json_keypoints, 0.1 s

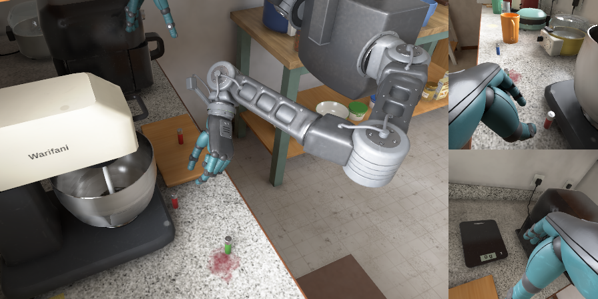R 575 -53 303, 10 13 -99, 72 -69 -2, 96, tips 15 -12 123, 21 106 124, 4 106 125, -13 107 122. L 584 236 86, 58 0 -81, 1 -100 1, 19, tips 15 -23 124, 15 -71 125, 6 -44 74, -10 -41 66. Camera 756 766 669, -30 -67 -68, -91 41 0
{"right": {"points": [562.8, -68.5, 421.5, 533.1, -12.9, 304.1, 617.1, -92.9, 302.3], "thumb": [14.9, -12.0, 123.1], "index": [21.1, 105.6, 124.2], "middle": [3.9, 106.3, 125.3], "ring": [-12.6, 106.7, 121.6]}, "left": {"points": [514.5, 235.8, 183.4, 584.4, 216.2, 85.9, 584.0, 255.3, 85.6], "thumb": [15.5, -23.1, 124.2], "index": [15.3, -70.8, 125.4], "middle": [6.5, -43.6, 73.7], "ring": [-10.0, -40.7, 65.8]}}

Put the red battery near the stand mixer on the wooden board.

{"right": {"points": [562.7, -68.4, 421.6, 533.1, -12.9, 304.1, 617.1, -92.9, 302.4]}, "left": {"points": [534.6, 241.1, 169.5, 604.3, 221.4, 71.9, 603.9, 260.4, 71.6], "thumb": [15.2, -22.5, 124.8], "index": [15.2, -70.6, 125.3], "middle": [6.4, -43.8, 73.6], "ring": [-9.9, -40.6, 65.9]}}
